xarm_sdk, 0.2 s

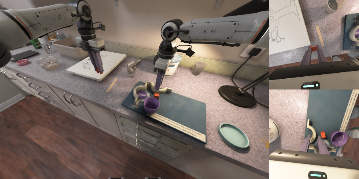R 519 -132 79, 0 0 -100, -88 47 0, 32. L 606 207 125, 0 0 -100, -46 -89 0, 24. Base. Head 0 45. Camera 151 0 413, 71 0 -71, 0 -100 0
right.set_servo_cartesian([519.1, -132.3, 78.9, -180.0, -0.1, -118.2])
right.set_gripper_position(213)
left.set_servo_cartesian([606.2, 206.9, 125.0, -180.0, 0.3, -27.5])
left.set_gripper_position(159)
base.move(0.0, 0.0, 0.0)
head.move(-0.1, 45.0)

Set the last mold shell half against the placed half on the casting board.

right.set_servo_cartesian([520.1, -133.3, 53.9, -179.9, -0.1, -118.2])
left.set_servo_cartesian([606.3, 206.9, 124.9, -180.0, 0.3, -27.5])
left.set_gripper_position(2)
